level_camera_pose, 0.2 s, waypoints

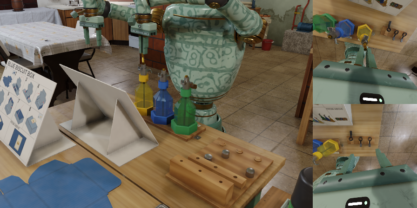R -295 284 1316, 0 100 -1, -85 0 52, 62. L -53 289 1180, -2 100 2, -72 -2 69, 9. Base. Camera 590, 0 42 91, 100 -1 0
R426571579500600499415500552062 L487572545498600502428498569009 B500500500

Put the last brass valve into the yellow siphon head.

L487573545499600502428498569000
